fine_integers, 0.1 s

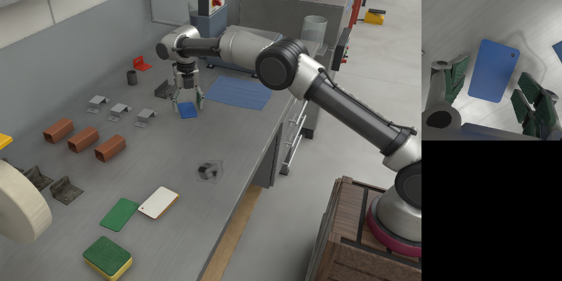R 36 -824 26, -1 -1 -100, -62 78 0, 78. Camera 1006 -299 730, -72 -32 -62, -41 91 1
3555,-82427,2618,10374,-29570,65,7760

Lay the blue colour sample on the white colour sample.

3615,-82445,2067,10381,-29566,63,7759
